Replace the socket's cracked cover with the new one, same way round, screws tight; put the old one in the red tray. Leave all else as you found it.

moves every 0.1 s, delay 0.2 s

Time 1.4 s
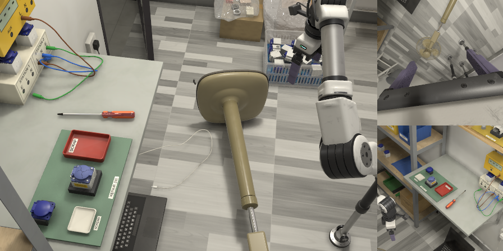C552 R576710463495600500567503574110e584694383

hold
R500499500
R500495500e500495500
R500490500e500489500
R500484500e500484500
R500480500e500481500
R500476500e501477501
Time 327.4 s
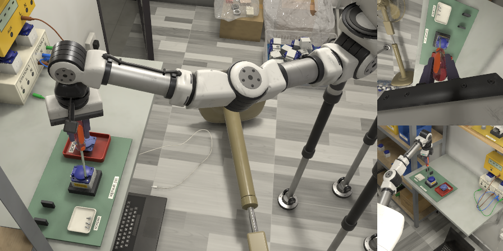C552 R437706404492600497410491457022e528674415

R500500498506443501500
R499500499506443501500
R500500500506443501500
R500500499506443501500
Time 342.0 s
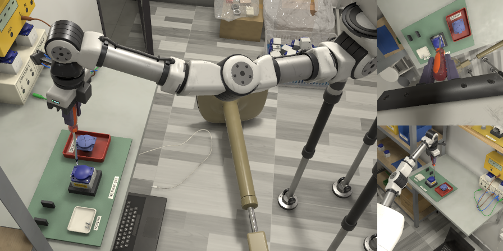C552 R433703414488599497533507594022e525676422

R500506500
R500505500
R500504499e500499497
R500500500e499499501
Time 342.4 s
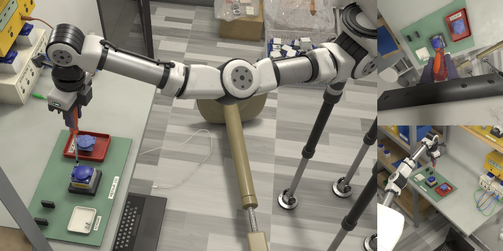C552 R433705415488599497533507594022e525677421

hold
R499500501
hold
hold
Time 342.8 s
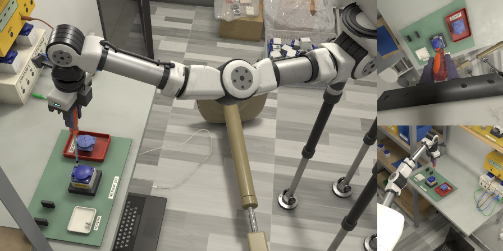C552 R432705415488599497533507594022e525678421

hold
hold
hold
R500494500
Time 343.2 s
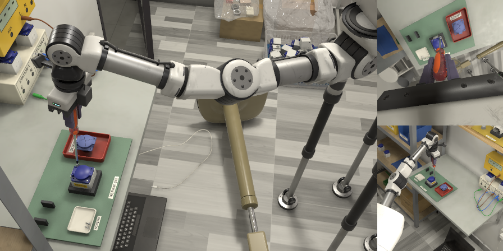C552 R433705415488599497533507594022e525678421

R500490500
R500491500
hold
hold
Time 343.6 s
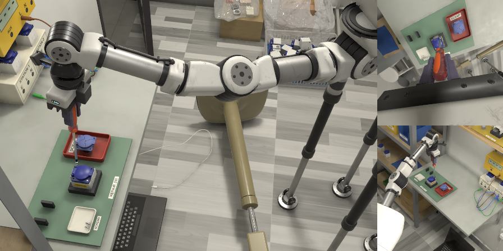C552 R433702415488599497532507594022e525675422

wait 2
R501500500
R501503499
R501505499
R500506499
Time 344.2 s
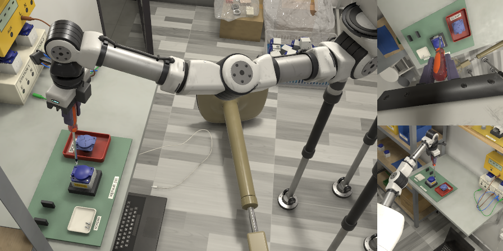C552 R433702415488599497533507594022e525675422

R500506499
R500505500
R500504500
R499504500
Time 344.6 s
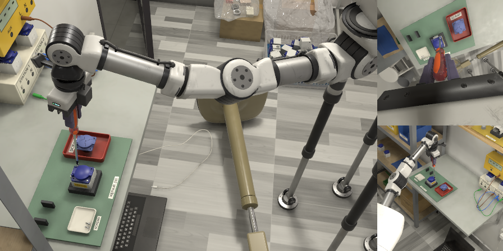C552 R433705414488599497533507594022e525678421

R499505500
R500504500
R500500499
hold
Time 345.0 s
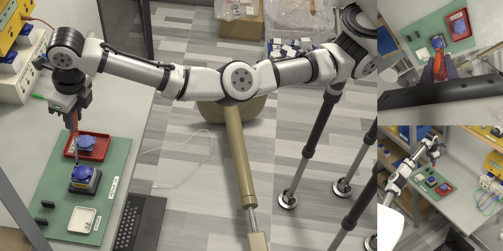C552 R432706414487599497533507594022e525679420

hold
hold
hold
hold
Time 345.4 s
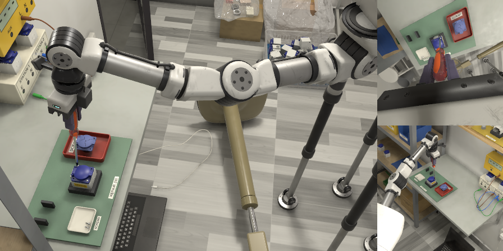C552 R432706414488599497533507594022e525678421

R501501501
hold
R500501501
R500502501
R500504501
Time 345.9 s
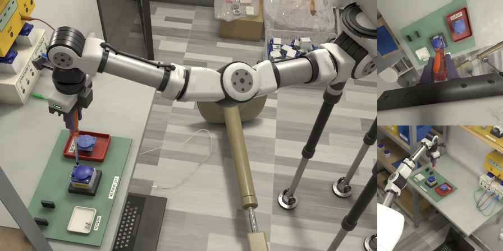C552 R433706414487599497532507594022e525679420

R499507500
R499508499
R499510499500504499500
R498511499497522498500
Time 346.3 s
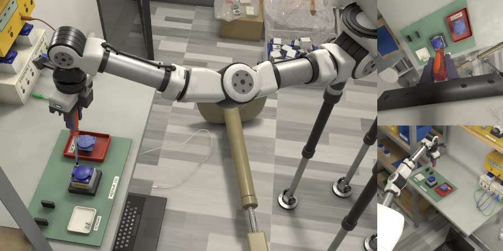C552 R433706414487599496533508594022e525679420

R498511499494543498500
R498510499493555498500
R498510499493557498500
R497510500492557498500
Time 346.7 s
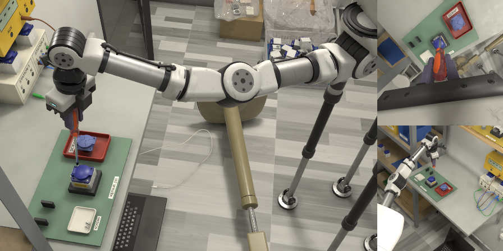C552 R433706414487599496559511580022e525679420

R497510500492558498500e499499501
R497510500492559498500e499497500
R497510500492559498500e501499499
R498510500492558498500e499501499
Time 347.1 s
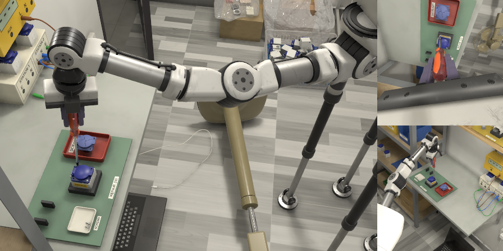C552 R432706414487599496598514512022e525678420

R498510500493558498500e499502500
R498510500493558498500e500501499
R498510501492558498500
R498510501492559498500
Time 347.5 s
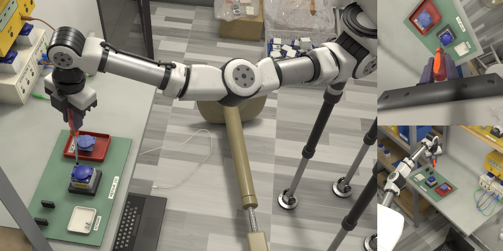C552 R432706414487599496576508436022e525677420

R498510500493559498500
R499510500493558498500
R499510501493558498500
R499510500492559498500
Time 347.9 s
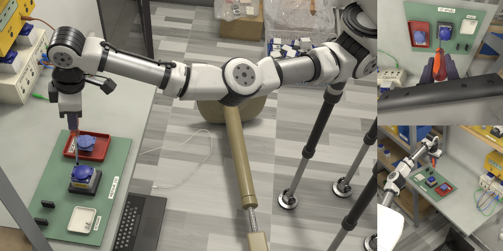C552 R432706414487599497496496400022e526676419

R499510500492559498500e499499499
R499510500492558498500e500499498
R499510500493558498500
R498510500492558498500
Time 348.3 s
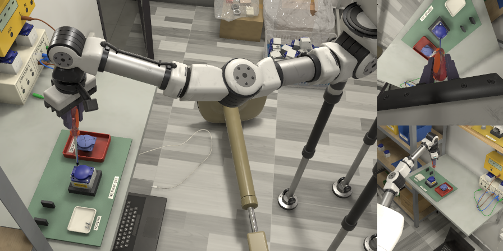C552 R432706415487599497431488428022e526676419

R498510500492559498500
R498510499492559498500
R498510499492558498500
R498510499493558498500e502500499
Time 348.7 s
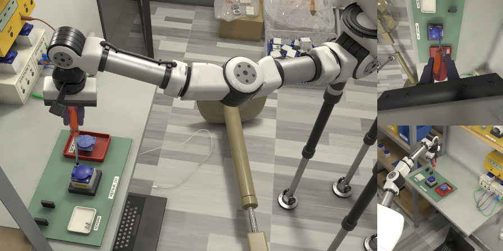C552 R432706415487599497401488512022e526675419

R498510499493558498500
R498510499493559498500
R498510500493555499500
R498510500495536499500
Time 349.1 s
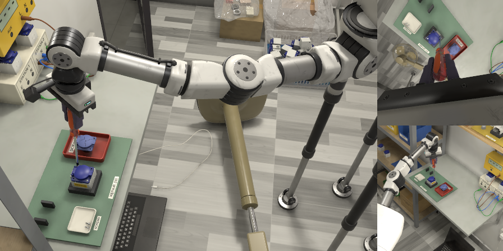C552 R432706415488599497433494574022e526674419

hold
R498510500500504499500
hold
hold
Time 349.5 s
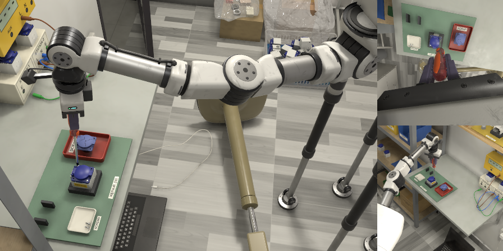C552 R432707415488599496478501597022e526674419

R498505499
R499501500
R499498500
R500496501501497500500
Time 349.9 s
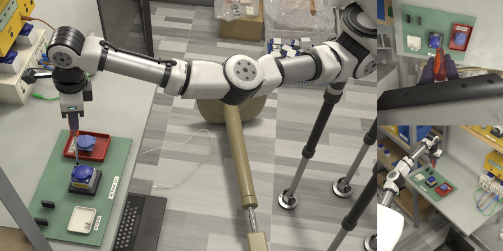C552 R432706415488599496478501598022e526674419

R501496501504478501500
R500498501506457501500
R500500500507446501500e500498499
R499500501507444501500
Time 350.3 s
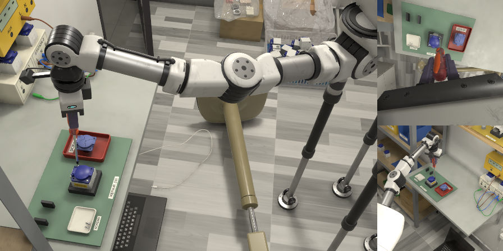C552 R432705415488599497468499595022e526674420

R500499500507444501500
R499499501508444501500
R499500500508443501500
R499500500508443501500
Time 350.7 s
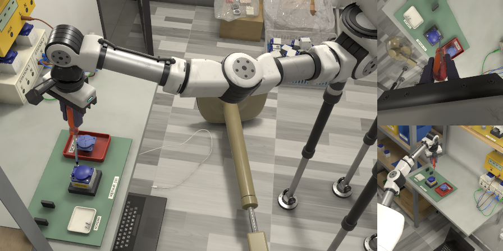C552 R432705415488599497411490544022e526673420

R500500500507443501500e499499500
R500500500508444500500
R500500500508444501500
R499500499508443501500
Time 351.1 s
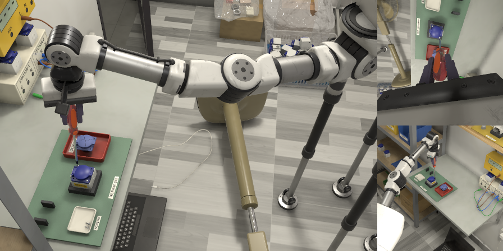C552 R432705415488599497412488455022e525674421

R499500499507443501500
R500500499508443500500
R500500500508444501500e500499499
R501500499508443501500
